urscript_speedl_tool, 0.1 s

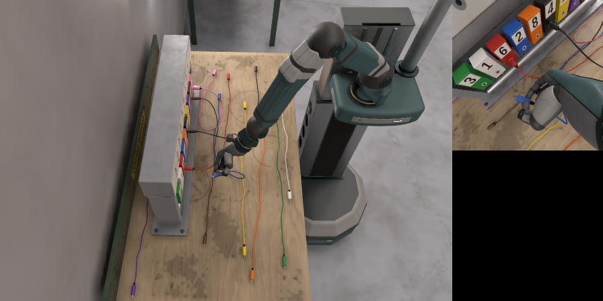R -26 1207 666, -32 55 -77, -45 62 64, 2, tips 18 34 106, 18 57 108, 7 45 62. Base. Camera 1340, 0 84 54, 100 0 0

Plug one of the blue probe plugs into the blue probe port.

speedl(in_tool([0.008, 0.119, -0.069, -0.13, 0.39, 0.63]), a=5)
rq_move(255)
set_thumb([0.000, 0.000, 0.000])
set_index([0.000, 0.000, 0.000])
set_middle([0.000, 0.000, 0.000])
set_base([0.000, 0.000, 0.00])
